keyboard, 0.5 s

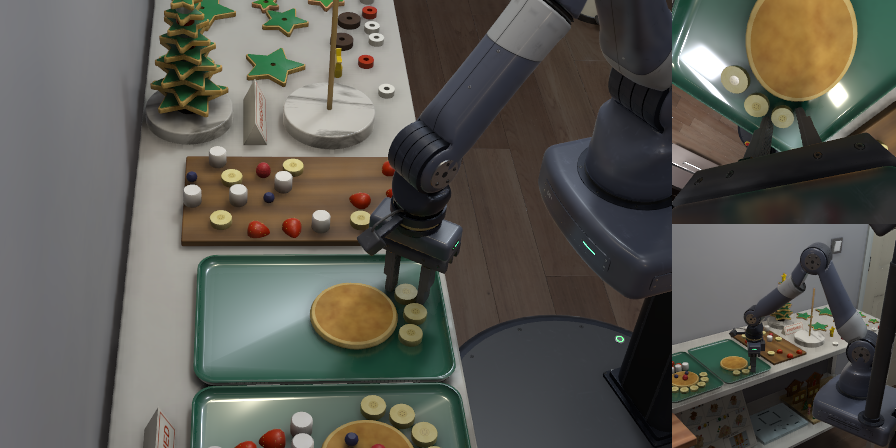R 151 1061 1040, 0 100 0, -87 0 49, 35. Base. Camera 1081, 4 68 74, 100 -5 0

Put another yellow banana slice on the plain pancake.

> a2 r33 w6
